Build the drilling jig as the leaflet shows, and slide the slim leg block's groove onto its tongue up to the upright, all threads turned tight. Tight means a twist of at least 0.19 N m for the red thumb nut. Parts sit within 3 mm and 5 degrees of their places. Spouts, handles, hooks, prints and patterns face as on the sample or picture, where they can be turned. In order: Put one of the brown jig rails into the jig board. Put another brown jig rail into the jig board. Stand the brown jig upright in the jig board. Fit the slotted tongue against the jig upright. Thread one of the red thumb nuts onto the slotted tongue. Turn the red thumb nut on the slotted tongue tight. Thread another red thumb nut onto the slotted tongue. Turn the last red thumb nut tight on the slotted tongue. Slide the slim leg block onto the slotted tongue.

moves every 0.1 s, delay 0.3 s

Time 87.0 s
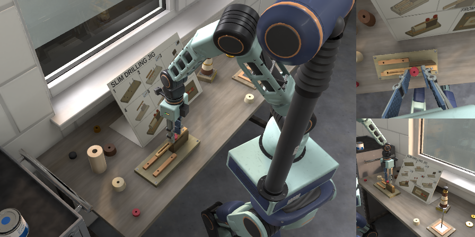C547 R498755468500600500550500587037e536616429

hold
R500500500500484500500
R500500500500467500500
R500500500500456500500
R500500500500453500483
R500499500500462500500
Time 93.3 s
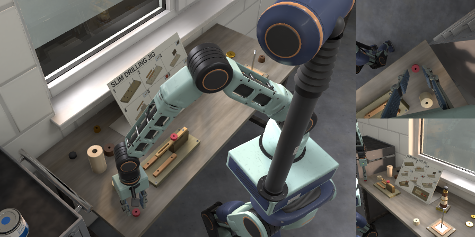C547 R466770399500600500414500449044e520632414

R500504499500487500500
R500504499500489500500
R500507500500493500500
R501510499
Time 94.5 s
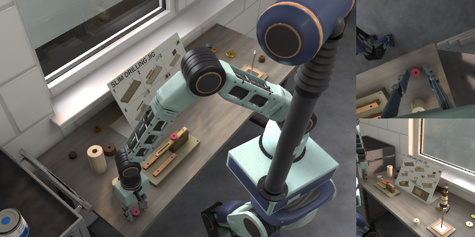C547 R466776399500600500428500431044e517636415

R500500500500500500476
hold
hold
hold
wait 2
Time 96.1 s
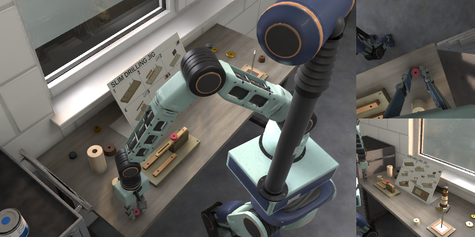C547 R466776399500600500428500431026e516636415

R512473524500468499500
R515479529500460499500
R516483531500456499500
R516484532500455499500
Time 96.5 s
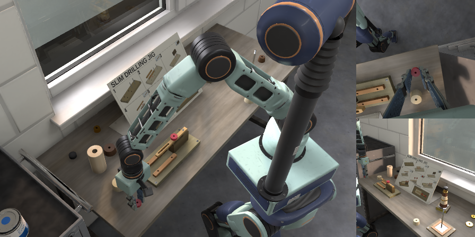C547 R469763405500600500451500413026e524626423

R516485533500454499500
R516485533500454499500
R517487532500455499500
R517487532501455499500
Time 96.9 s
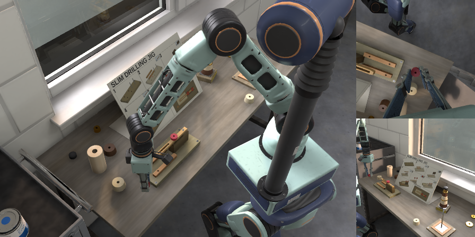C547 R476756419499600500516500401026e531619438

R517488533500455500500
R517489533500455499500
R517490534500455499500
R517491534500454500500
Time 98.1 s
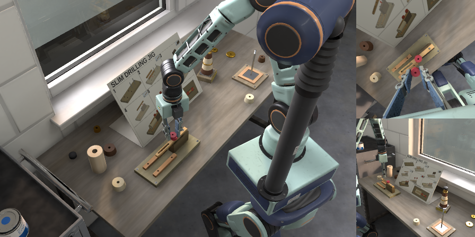C547 R499743463500600500581500558026e561611468

R512505525500468499500
R508510516500479500500
R504516508501489500500
R502519502501496500500
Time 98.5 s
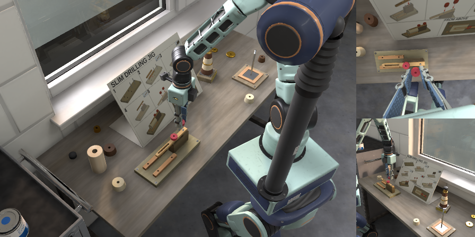C547 R505743476500600499535501594026e570614477

R500516500
R500510500
R500505500
R500503500
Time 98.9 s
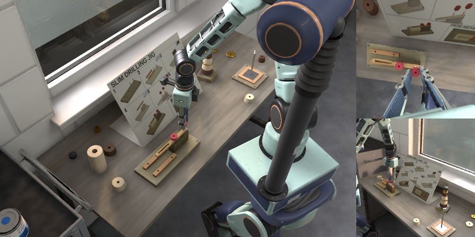C547 R506750478500600500525500597026e568617482

hold
hold
hold
R499503500
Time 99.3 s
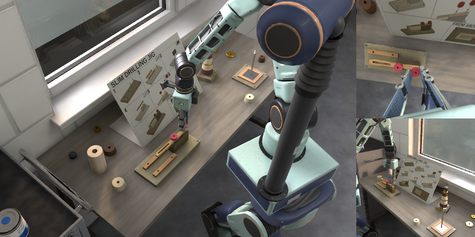C547 R506752478500600500525500597026e567618483

R499505501
R499505501
R500505500
R500505500
R500505500
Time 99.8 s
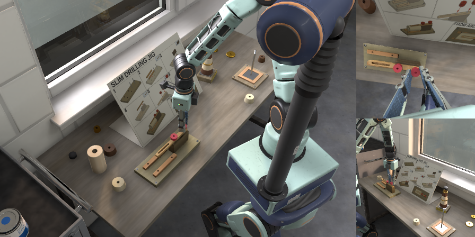C547 R506753479500600500525500597026e565619483

R500504500
R500506500
hold
hold
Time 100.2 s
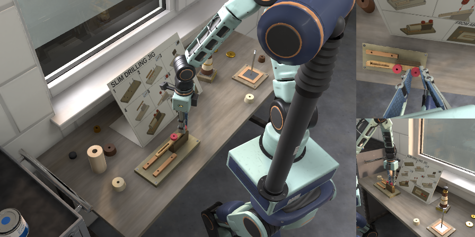C547 R506755479500600500525500597026e565619484

R501506500500516500500
R501506500500533500500
R501506500500545500500
R501506500500552500500
R501506500500555500500
R501506500500556500500
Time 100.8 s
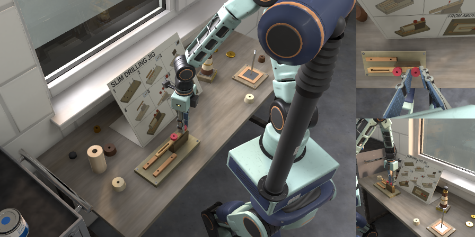C547 R506755479500600500554500584026e563617480

R501506501500556500500
R501506501500556500500
R501506501500556500500
R501506501500556500500
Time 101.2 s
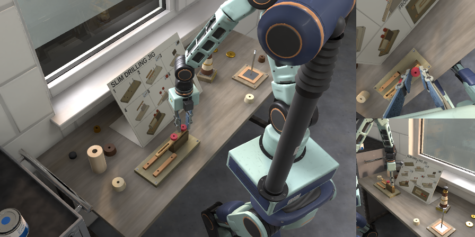C547 R506755478500600500596500529026e559615475

R501505501500556500500
R501505501500555500500
R501505501501556500500
R501505501501556500500
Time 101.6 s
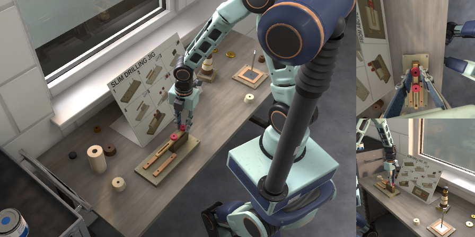C547 R506755478500600500581500441026e555613466

R501505501500557500500
R501505501500556500500
R501505501501556500500
R501505501501556500500
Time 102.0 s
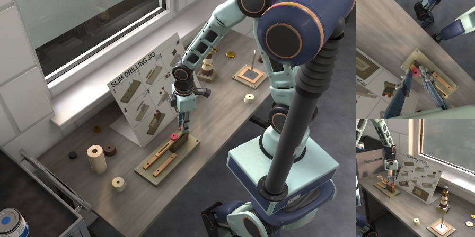C547 R506755478500600500512500401026e551612461

R501505501500556500500
R501505501500556500500
R501505501501556499500
R501505501501557500500
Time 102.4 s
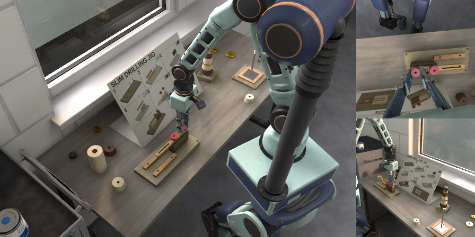C547 R506755478500600500435499424026e548612455

R501505501501555500500
R501505501500556500500
R501505501500556500500
R501505501501556499500
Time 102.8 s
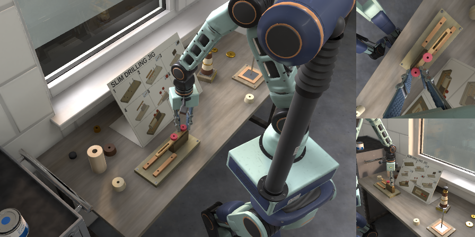C547 R506755478500600500401499486026e546612451

R502505501501556500500
R502505501500556500500
R502505501500556499500
R502504501501556499500
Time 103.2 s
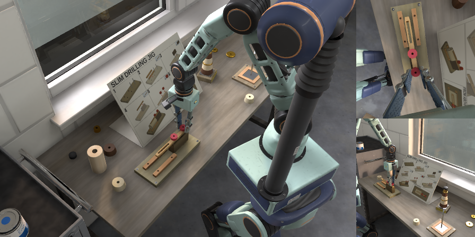C547 R506755478500600500429500570026e541613443

R502504501501556500500
R502504501500556500500
R502504501500556499500
R502504501500554499511
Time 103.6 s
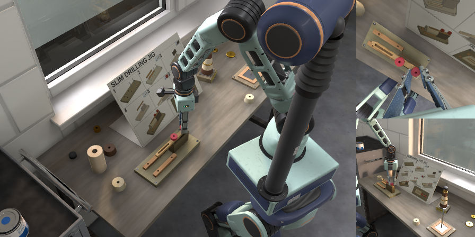C547 R506755478500600500492500600026e538614438

R502503501500541499500e486511481
R502502501500525500500e488510482
R499499500501511500500
hold
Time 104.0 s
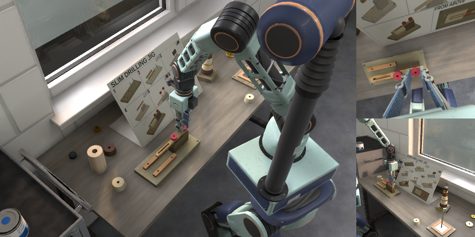C547 R506755478500600500567501574027e534617431

hold
hold
hold
hold
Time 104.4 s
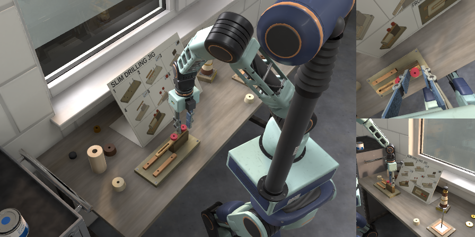C547 R506755479500600500582500557037e531619426

R500501500500484500500
R500501500500467500500
R500500500499455500500
R500500500499448500500
R500500500500445500500
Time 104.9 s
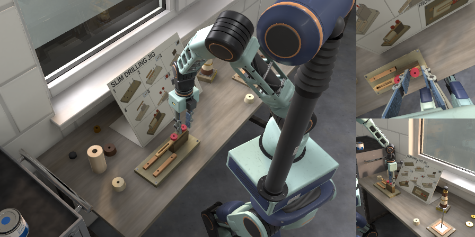C547 R506756479500600500566500575037e532618429

R500500500500444500500
R500500500500444500500
R500500500500445500500
R500500500500445499500
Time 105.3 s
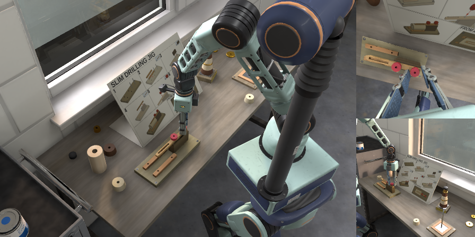C547 R506756478500600500492500600037e537615436

R500500500499445499500
R500500500499445500500
R500500500499445500500
R500500500500444500500
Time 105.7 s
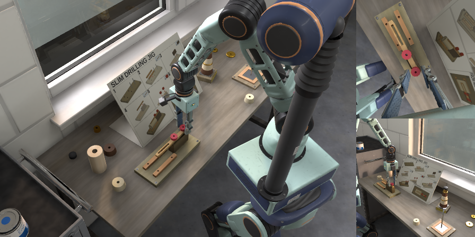C547 R506756479501600500421500561037e541613443

R499500500500444500500
R500500500500444500500
R500500500500445500500
R500500500499445500500
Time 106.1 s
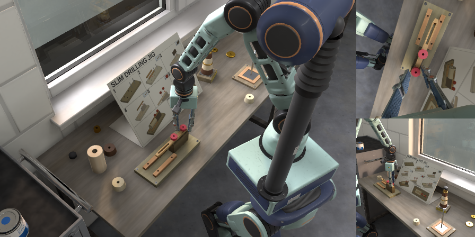C547 R506756479500600500402500483037e544612449

R500500500499445499500
R500500500500445499500
R500501499500445500500
R500501500500445500500
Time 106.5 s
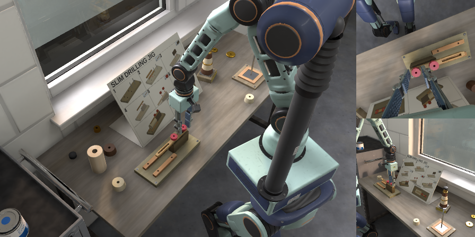C547 R506755479500600500446500416037e548612455

R500500500500445500500
R500500500499444500500
R500500500499445500500e506501511
R500500500500445500500
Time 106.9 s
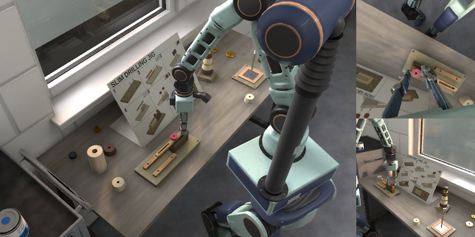C547 R506756479500600501516501401037e550612459

R500500499500445500500
R501500500500445500500
R500500501500445500500
R500501500500445500500
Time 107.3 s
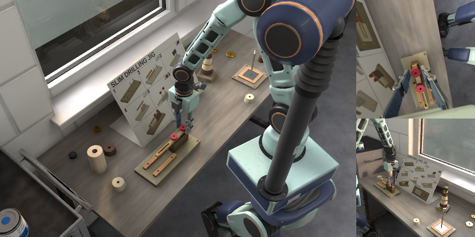C547 R506756478500600500584500445037e553612464

R499501500500445500500
R500500500500445500500
R500500500500448500483
R500500500500461500500
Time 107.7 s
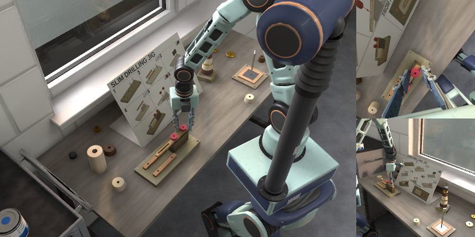C547 R506756479500600500594500535037e558615473

R500500499500476500500
R501500500500489500500
hold
hold
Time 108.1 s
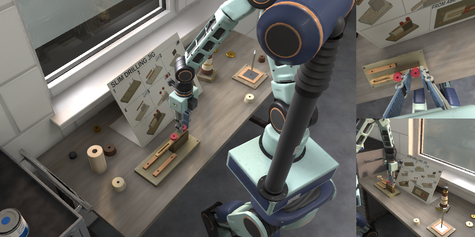C547 R506756479500600500561500579026e560616477

R501500500500516500490
R501500500500533500500
R501500500500544500500
R501500500500550500500
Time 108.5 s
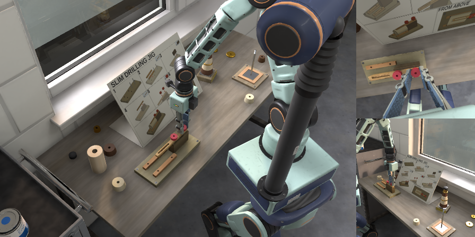C547 R506756479500600500562500578025e561616478

R501500500500553500500
R501500500500554500500
R501500500500554500500
R501499501500553500500
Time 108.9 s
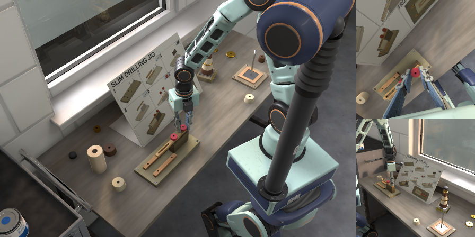C547 R506756479500600500598500519025e557614472

R501499501500554500500
R501499501500553500500
R501499501500553500500
R501499501500554500500
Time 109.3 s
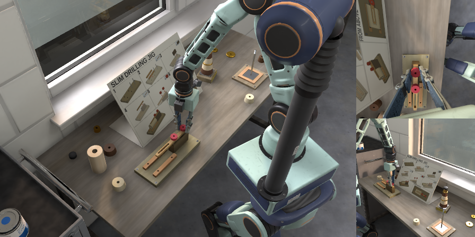C547 R506756478500600500582500443025e554613466

R501499501501554500500
R501499501501554500500
R501499501500554500500
R501499501501553500500
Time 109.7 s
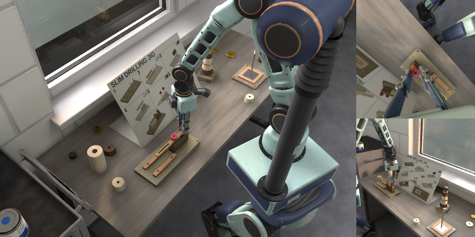C547 R506756478500600500519500402025e550612460

R501499501501553500500
R501499501501553500500
R501499501501553500500
R501499501501553500500
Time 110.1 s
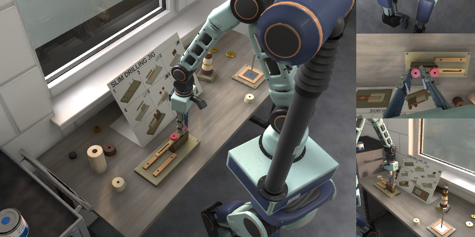C547 R506756478500600499443499418025e548612455

R501499501501553500500
R501499501501553500500
R501499501501554500500
R501499501501554499500
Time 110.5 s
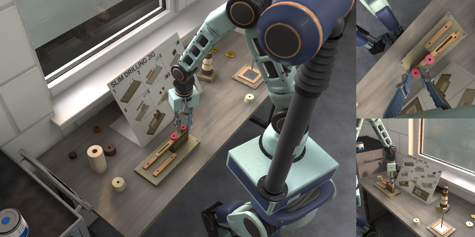C547 R506756478500600499402500482025e545612450

R502499501501554499500e490503481
R502499501501554499500
R502498501501553499500
R502498501501553499500
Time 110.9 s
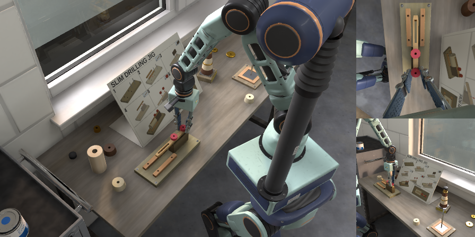C547 R506756478499600499418500558025e541613444

R502498501500553499500
R502498501500553499500
R502498501500553499500
R502498501500553499500
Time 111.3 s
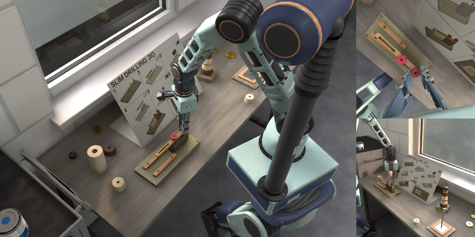C547 R506756478499600500474500597025e538614439

R502498501500554499500
R502498501500551500512
R502498501500538500500e489510480
R502498501500523499500e489511481
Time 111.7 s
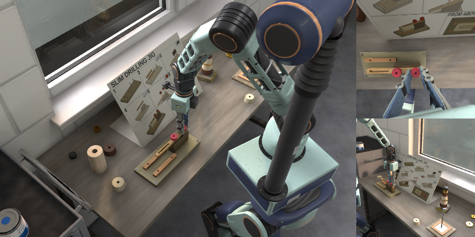C547 R506756478500600500558500581025e533618430

R499500500500511499500
hold
hold
hold
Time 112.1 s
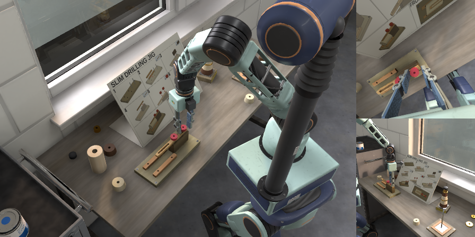C547 R506756479500600500585500553037e530621424

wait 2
R500500500500484500500
R500500500500466500500
R501500501500455500500
R500500500500448500500
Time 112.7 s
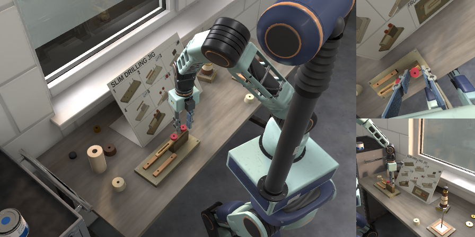C547 R506756479500600500584500555037e530621425

R500499500500446500500
R500499500499444500500
R500500500499445500500
R499500500500445500500
